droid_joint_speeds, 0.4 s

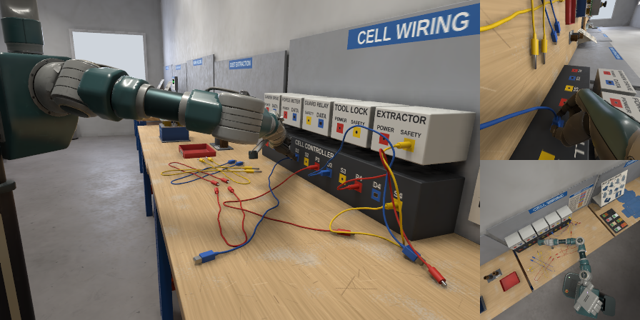R joints 59 74 -69 88 54 -24 -32, 647 -464 69, 56 -54 -63, 69 72 0, 7, tips 17 31 124, 16 61 126, 6 45 63, -10 43 55, -22 42 51. Torso joints 611. Base. Camera -406 -773 339, 87 42 -25, 44 -90 1

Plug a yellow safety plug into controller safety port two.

[0.07, 0.10, 0.24, 0.63, -0.50, -0.71, 0.71, 0.89, -0.001, -0.006, 0.000, -0.003, 0.006, 0.000, 0.000, 0.000, 0.005, 0.000, -0.003, 0.004, 0.000, 0.000, 0.000, 0.000, 0.000, 0.000, 0.000]
